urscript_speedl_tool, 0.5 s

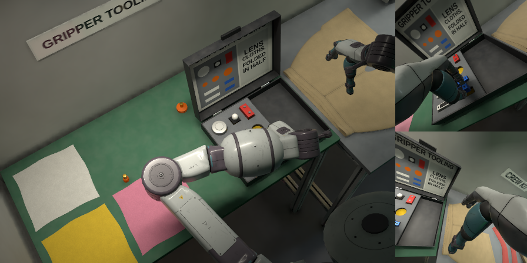R 417 1163 867, 0 100 0, -27 0 96, 119, tips 21 -14 152, 30 130 154, 6 130 155. L 233 1405 726, 0 100 0, 53 0 -85, 13, tips 21 -41 153, 30 -74 155, 6 -76 154. Base. Camera 1490, -4 87 49, 100 4 0

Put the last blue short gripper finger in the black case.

speedl(in_tool([0.000, 0.000, 0.000, 0.00, 0.00, 0.00]), a=5) # right
rq_move(0) # right
set_thumb([0.000, 0.000, 0.000]) # right
set_index([0.000, 0.000, 0.000]) # right
set_middle([0.000, 0.000, 0.000]) # right
speedl(in_tool([0.003, 0.001, 0.004, 0.00, -0.01, -0.01]), a=5) # left
rq_move(254) # left
set_thumb([0.000, 0.000, 0.000]) # left
set_index([0.000, 0.000, 0.000]) # left
set_middle([-0.001, 0.004, 0.000]) # left
set_base([0.000, 0.000, 0.000])
